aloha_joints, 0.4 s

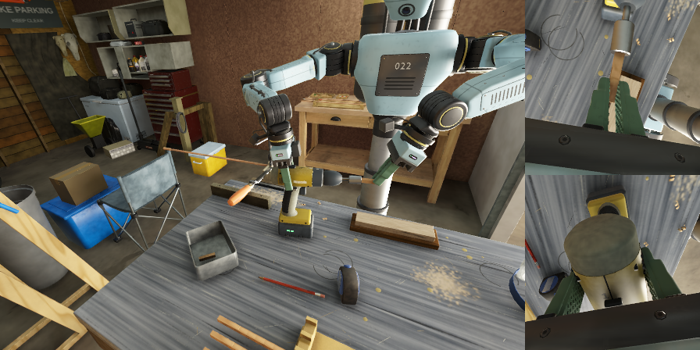R joints 72 51 -76 89 88 -85 -61, 488 -279 192, -2 18 -98, -99 -13 -1, 58. L joints 99 17 -114 91 -71 42 -19, 460 -45 214, 4 -47 -88, -100 -9 0, 9. Torso joints 565. Camera 1090 -116 568, -80 -33 -50, -35 94 -6
[1.730, 0.292, -1.991, 1.596, -1.247, 0.729, -0.340, 0.08, 1.265, 0.891, -1.329, 1.555, 1.534, -1.476, -1.066, 0.53, 0.565]

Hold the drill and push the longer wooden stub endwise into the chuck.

[1.749, 0.217, -1.999, 1.557, -1.255, 0.740, -0.255, 0.00, 1.260, 0.887, -1.332, 1.552, 1.530, -1.470, -1.071, 0.44, 0.565]
